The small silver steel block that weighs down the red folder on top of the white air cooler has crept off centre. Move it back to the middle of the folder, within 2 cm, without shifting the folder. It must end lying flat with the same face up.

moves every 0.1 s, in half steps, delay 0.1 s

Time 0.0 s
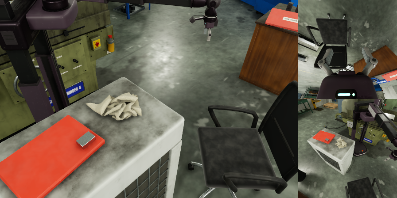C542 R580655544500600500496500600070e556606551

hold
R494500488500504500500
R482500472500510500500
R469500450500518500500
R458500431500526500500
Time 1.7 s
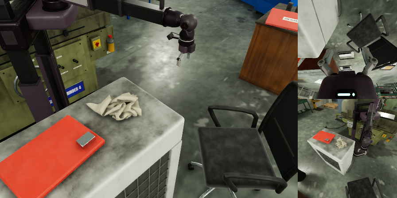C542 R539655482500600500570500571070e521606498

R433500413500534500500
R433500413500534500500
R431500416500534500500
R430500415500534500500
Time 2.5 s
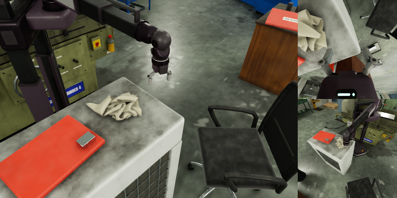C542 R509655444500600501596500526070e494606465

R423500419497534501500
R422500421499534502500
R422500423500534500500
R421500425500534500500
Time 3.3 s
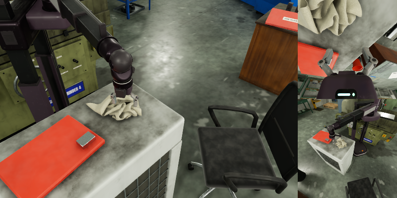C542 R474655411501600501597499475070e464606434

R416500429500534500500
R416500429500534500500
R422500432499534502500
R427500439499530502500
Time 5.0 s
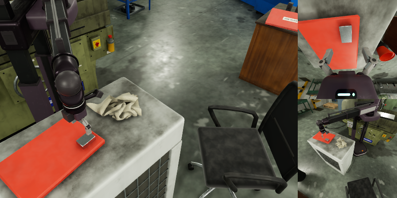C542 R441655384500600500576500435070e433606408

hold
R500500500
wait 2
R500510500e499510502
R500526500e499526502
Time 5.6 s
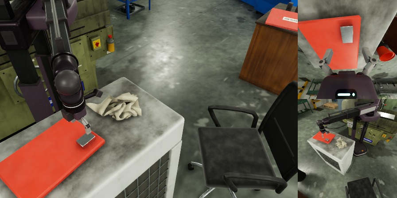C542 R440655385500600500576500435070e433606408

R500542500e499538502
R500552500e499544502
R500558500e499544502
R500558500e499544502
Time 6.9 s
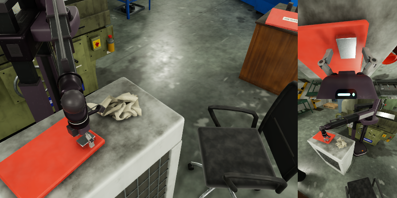C542 R440674385500600500576500435070e433625408

R506500505500496500460
R505500504500498500460
R502500501500500500460
R500500500500500500460
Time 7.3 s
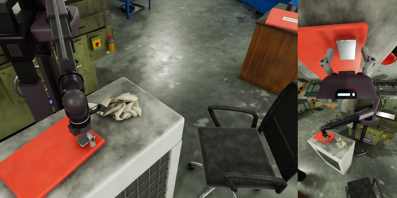C542 R441674386500600500577500436062e434625409

R500500500500500500460
R500500500498500499490
R501500498498500499490
R501500498500500500490
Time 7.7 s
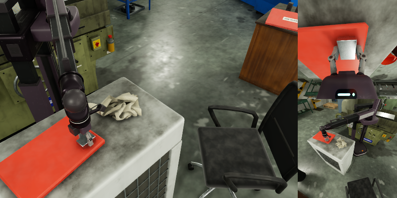C542 R441674386500600500577500436040e434625409

hold
hold
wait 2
R500496500
R500484500e497484501
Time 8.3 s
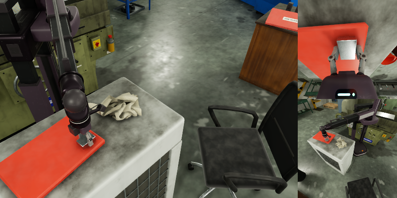C542 R441674386500600500577500436040e434625409

R500468500e500468500
R499462502e500464500
R499468502e500472500
Re500488500
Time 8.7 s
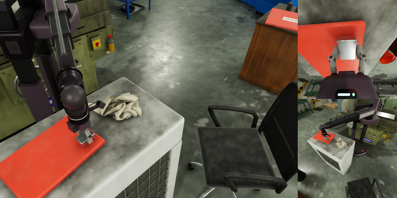C542 R441668385500600500577500436040e433620409

hold
hold
hold
R483498494
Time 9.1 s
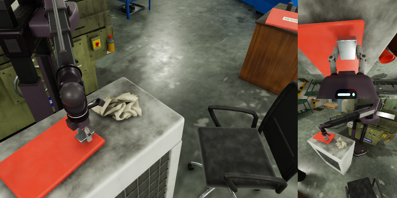C542 R441667385500600500577500436040e433618409

R463498485
R441500476
R428500470
R422500469
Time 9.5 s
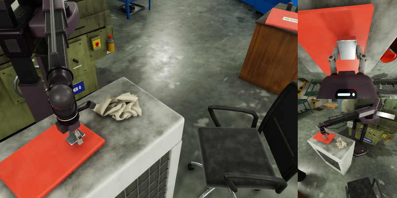C542 R434667382500600500577500436040e427618406

R423498470
R433498473
R444498478
R461498484
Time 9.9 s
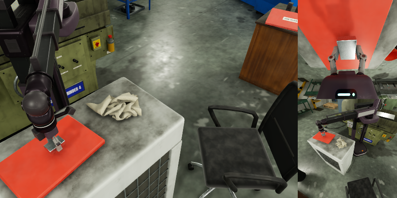C542 R416667375500600500577500436040e412618400

R476498491
R488498497
hold
hold
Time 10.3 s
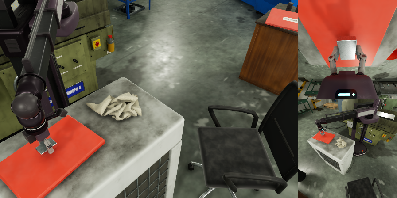C542 R411667373500600500577500436040e407618397

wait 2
R502500501
R502510501e500514500
R500526500e500528500
R500536500e498540499
R500534500e500536500
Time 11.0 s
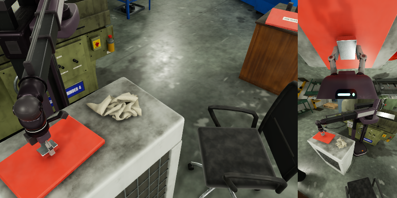C542 R411670373500600500577500436040e407620397

R501520503e500524500
Re500508500
R500500500
hold
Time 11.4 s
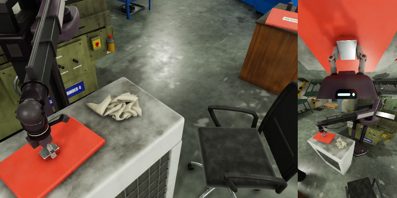C542 R411674373500600500577500436040e407625398

hold
R500500500500500500530
R500502500
hold
hold
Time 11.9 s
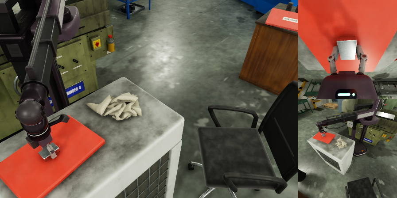C542 R411674373500600500577500436041e407625398

hold
hold
hold
hold
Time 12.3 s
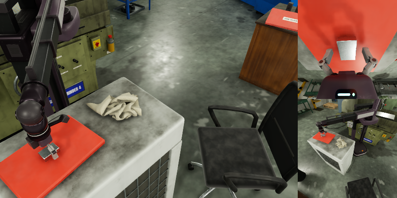C542 R411674373500600500577500436070e407625398

R502498501
R502488501e501490498
R500474500e501474498
R500458500e499462497
R500446500e499456497
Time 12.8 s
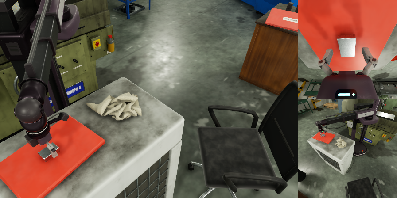C542 R411670373500600500577500436070e407623398

R500442500e501456498
R500442500e500456500
R500444500e500456500
R500452500e501456498
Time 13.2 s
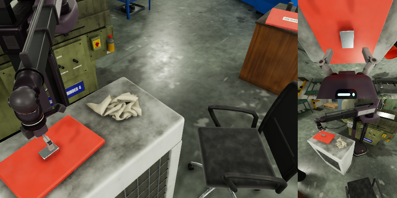C542 R411660373500600500577500436070e407613398

R502466501e501468498
hold
R501500498
hold
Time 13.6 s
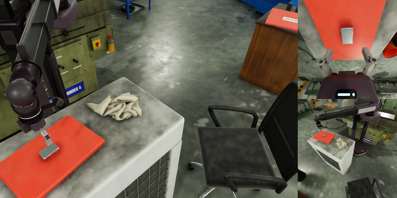C542 R411655373500600500577500436070e407606398

hold
hold
hold
hold
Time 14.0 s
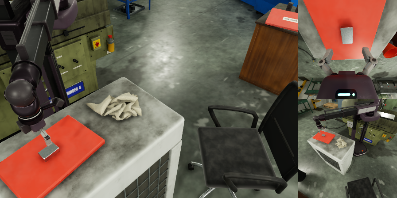C542 R411655373500600500577500436070e407606397

hold
hold
hold
hold
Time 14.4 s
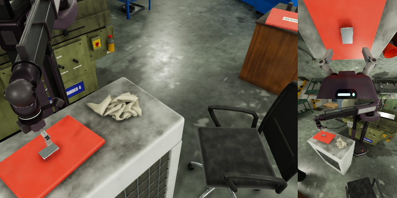C542 R411655373500600500577500436070e407606397

done
